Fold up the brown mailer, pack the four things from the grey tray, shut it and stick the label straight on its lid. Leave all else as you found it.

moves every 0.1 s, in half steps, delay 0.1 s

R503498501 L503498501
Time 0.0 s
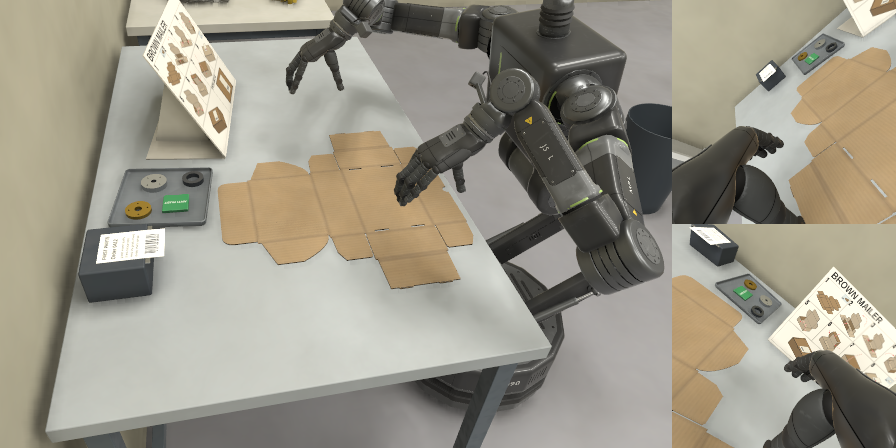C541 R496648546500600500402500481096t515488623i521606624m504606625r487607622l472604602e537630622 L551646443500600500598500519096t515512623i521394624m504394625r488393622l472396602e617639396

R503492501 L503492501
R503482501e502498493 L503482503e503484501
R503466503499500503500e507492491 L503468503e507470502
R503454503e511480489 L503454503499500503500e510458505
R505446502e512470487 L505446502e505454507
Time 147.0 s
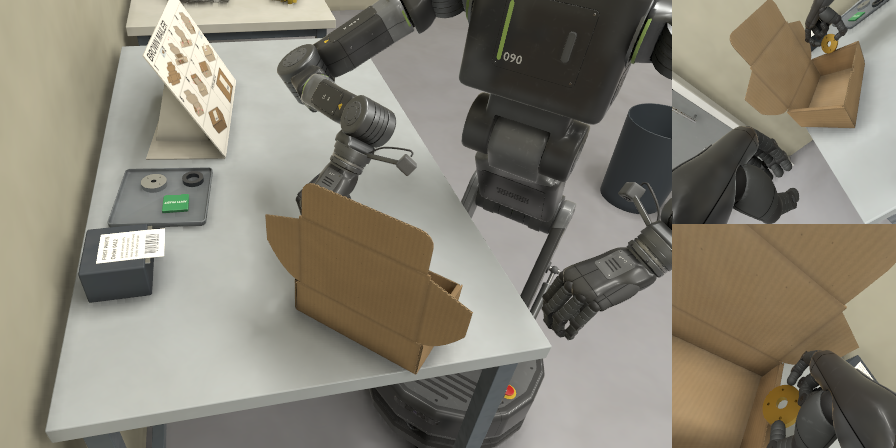C541 R507661421500600501432501427030t515516608i517577608m506545563r490543556l478542551e492625510 L594654378490599498597511521021t515471624i521435625m504435625r488434621l473432609e698593397

R595500440500486500500e543516419
R593500440498486501500e545512422
R593500440497488499500e549510423
R593498440499488498500e555506425
R586500445500488500500e555502431
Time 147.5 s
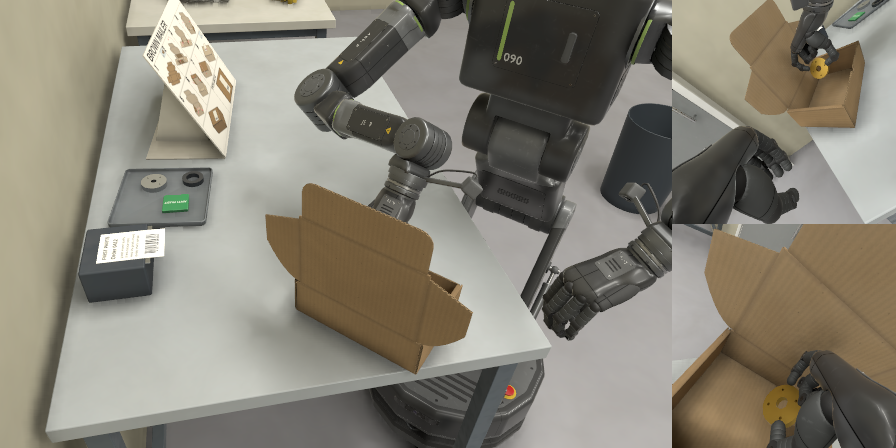C541 R531662404500600501441500420030t515516608i517577608m506545563r490543556l478542551e503629490 L594654378490599498597511521021t515471624i521435625m504435625r488434621l473432609e698593397

R557498465
R524498489
hold
hold
hold
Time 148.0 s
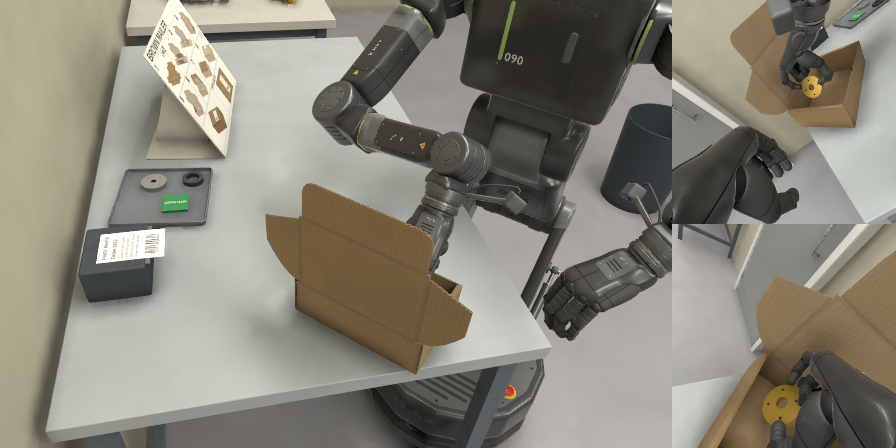C541 R543662397500600501445501417030t515516608i517577608m506545563r490543556l478542551e511629481 L594654378490599498597511521021t515471624i521435625m504435625r488434621l473432609e698593397

hold
hold
R499498503t501507498
hold
hold
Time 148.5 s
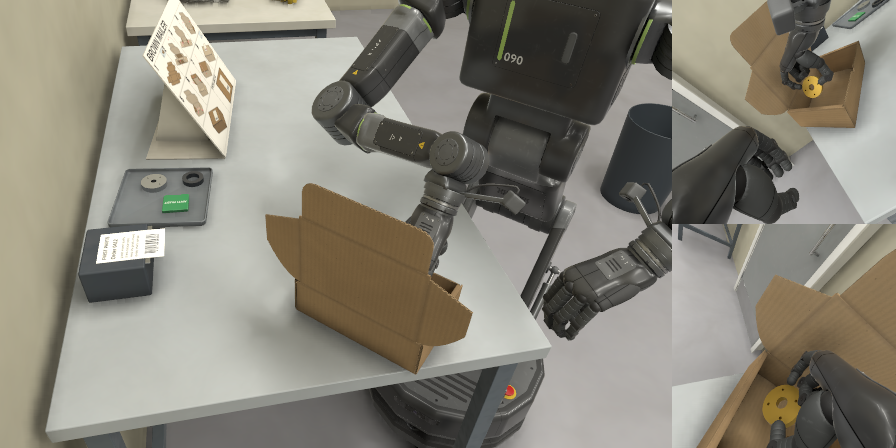C541 R543662397500600501445500417030t516516608i517577608m506545563r490543556l478542551e511629481 L594654378489599498597511521021t515471624i521435625m504435625r488434621l473432609e698593397

hold
R499532503
R501566502
R501588504
R501580504
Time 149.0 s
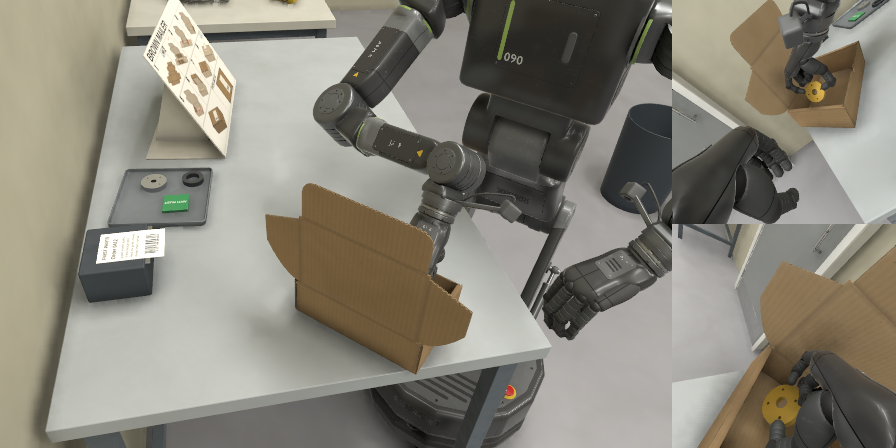C541 R542669397500600501445501417030t516516608i517577608m506545563r490543556l478542551e512632483 L594654378489599498597511521021t515471624i521435625m504435625r488434621l473432609e698593397

R500568504e510518513
R500552504
R499538503
R501530502t499505499i500494498
R501514502t500502500i500498500
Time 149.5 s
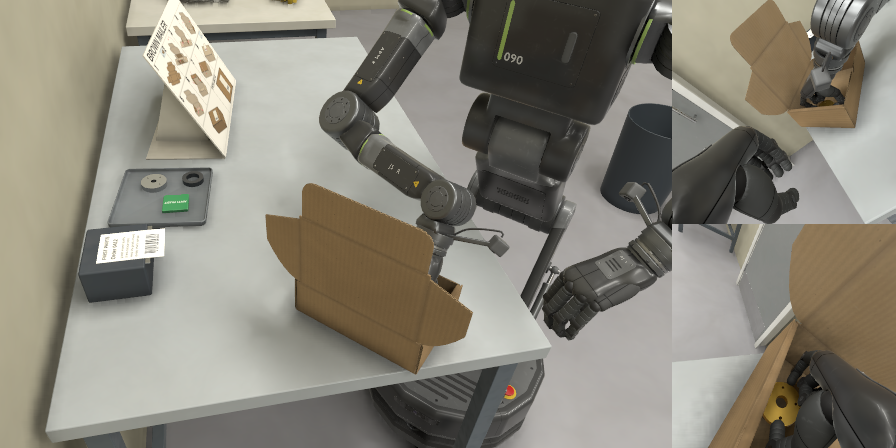C541 R543685397500600501445501417030t517516608i517577608m506545563r490543556l478542551e515636486 L594654378489599498597511521021t515471624i521435625m504435625r488434621l473432609e698593397

R499502503t500499500i500501500
R499496503500498500500t500499500
R499492503t500497501i500503502
R499482503t499496503i499504504m500500501r500500501l500500501
R499470503t499494507i499506508m500499505r500498504l500498503
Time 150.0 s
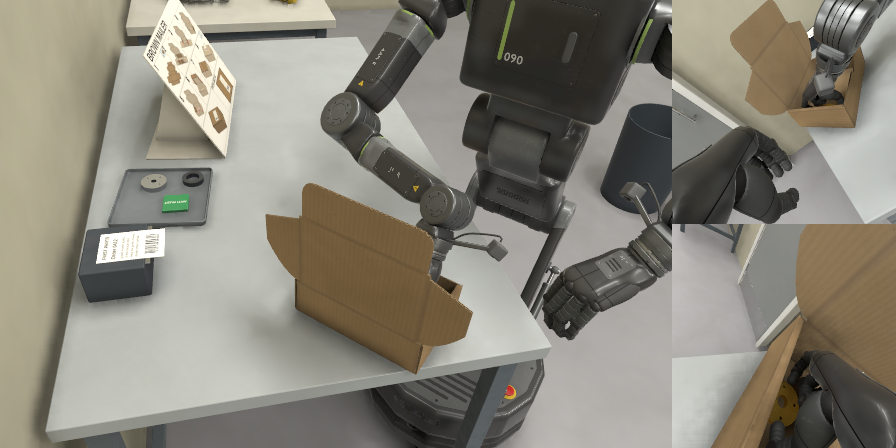C541 R543686397500600501446500416032t516515608i517579608m506545563r490543556l478542551e515637486 L594654378489599498597511521021t515471624i521435625m504435625r488434621l473432609e698593397

R499454503m500498507r500499504l501497504
R499438503m500498508r500498506l500499504
R495420504t500499502m500500506l500500502e482472486
R490412508500502500500t500499503i500501503m500500504r500500504l500500502e475468486
R473422519500504500500r500500502
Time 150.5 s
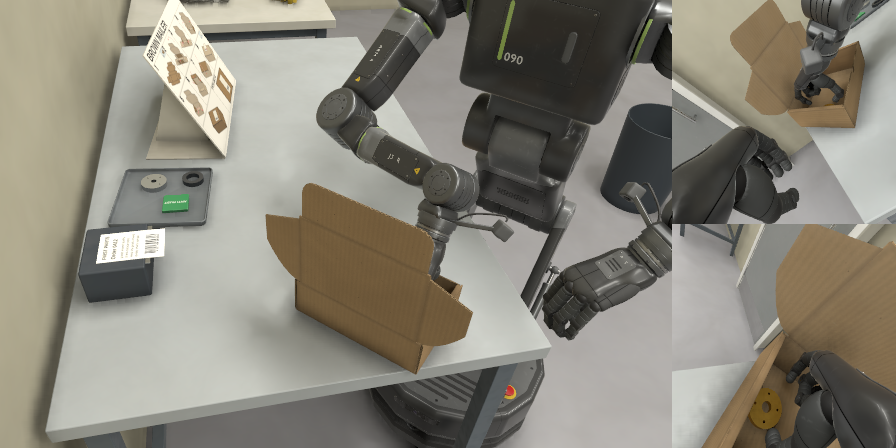C541 R542674397500600500446500416040t515509615i516585616m506543572r490540562l478540556e512633484 L594654378489599498597511521021t515471624i521435625m504435625r488434621l473432609e698593397

R454440531500506500500m500500501r500500502l500500502
R432464546500510500500m500500501r500500502
R416482559500512500500r500500502l500500502
R408494566502514499500l501500501
R406496567502514499500e451484577
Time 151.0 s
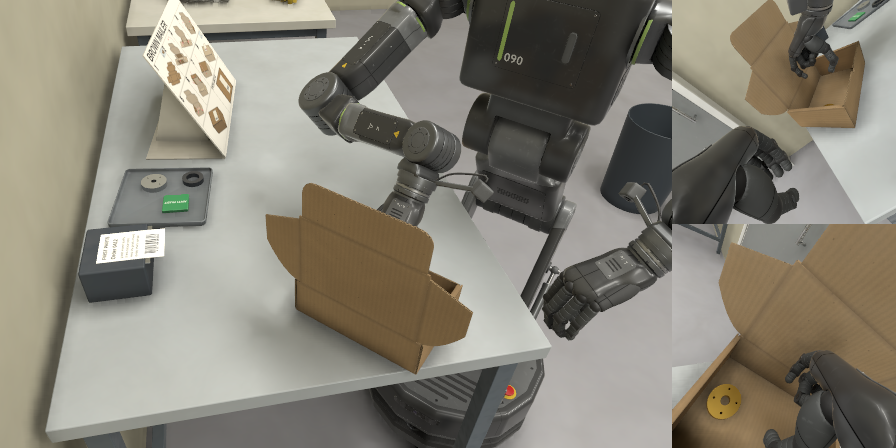C541 R530662405500600500440500420042t515508618i515586619m506543574r490541566l478540558e502629492 L594654378489599498597511521021t515471624i521435625m504435625r488434621l473432609e698593397

R403496566500514500500l501499501e452478581
R403496566500514500500
R403496566500514500500
R403496566500514500500
R406496567500514500500
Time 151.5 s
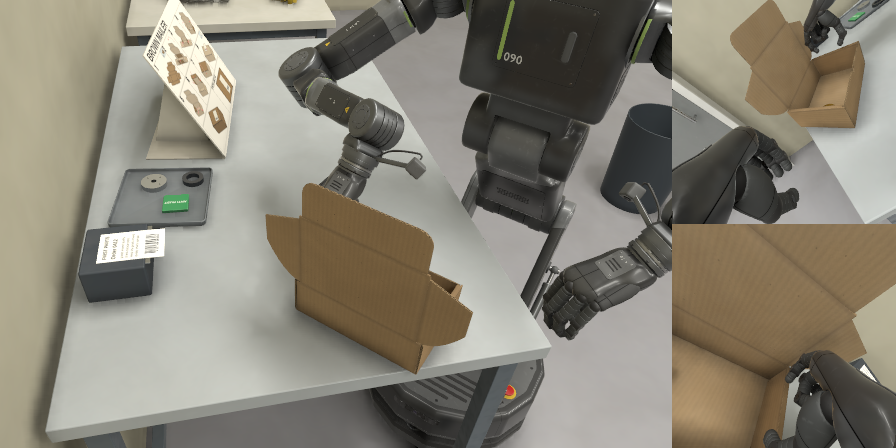C541 R506661422500600500431500428042t515508618i515586619m506543574r490540566l479539560e491625512 L594654378489599498597511521021t515471624i521435625m504435625r488434621l473432609e698593397

R406496567500514500500e475464579
R406496567500514500500e478460575
R403498566500514500500e481460574
R406500567500516500500
R407502569500516500500
